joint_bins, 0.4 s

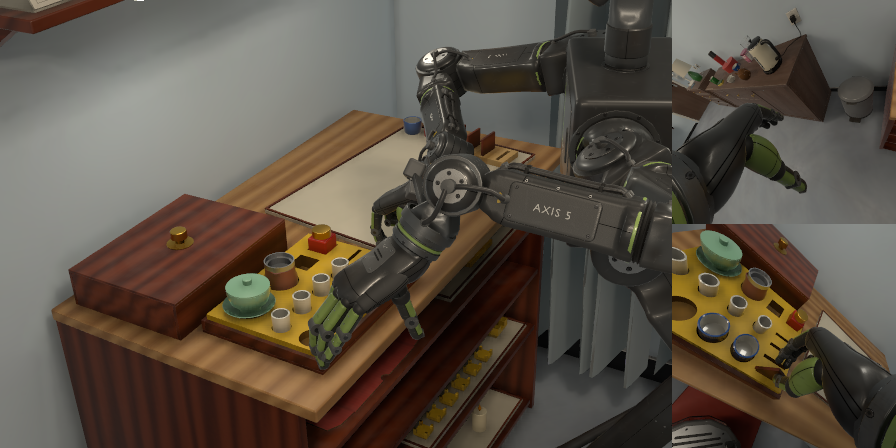R joints 76 29 -100 128 38 -102 120, 387 -84 883, 0 3 -100, 94 -35 -1, 15, tips 15 32 124, 23 62 126, 6 62 126, -10 41 65, -22 39 58. L joints 60 113 -47 122 84 -67 41, 341 489 1097, 0 0 -100, -92 -38 0, 96, tips 15 12 123, 21 -106 124, 4 -106 125, -13 -107 122, -28 -104 102. Torso joints 424. Base. Camera 185 1368 1750, 18 -86 -49, -98 -18 -6

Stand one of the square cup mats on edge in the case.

129 122 129 126 132 118 130 39 128 128 128 128 128 128 128 128 128 128 127 128 129 128 129 128 128 128 128 128 128 128 255 128 128 128 128 128 128 128 128 128 128 128 128 128 128 128 128 128 128 128
